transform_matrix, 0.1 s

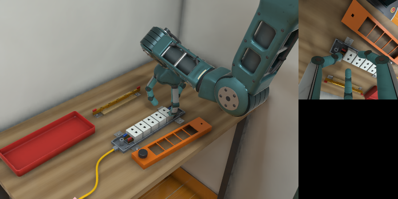R 405 -71 56, -1 0 -100, -4 100 0, 50, tips 0 -26 152, 32 19 152, -32 19 152. Base. Camera -174 577 733, 57 -56 -61, -67 -74 5
matrix: -0.999 -0.039 -0.005 0.405 -0.039 0.999 0.003 -0.071 0.005 0.003 -1.000 0.056; gripper: 0.050; thumb: 0.000 -0.026 0.152; index: 0.032 0.019 0.152; middle: -0.032 0.019 0.152
base: 0.000 0.000 0.000

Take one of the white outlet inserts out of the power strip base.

matrix: -0.999 -0.039 -0.005 0.405 -0.039 0.999 0.003 -0.071 0.005 0.003 -1.000 0.051; thumb: 0.000 -0.025 0.152
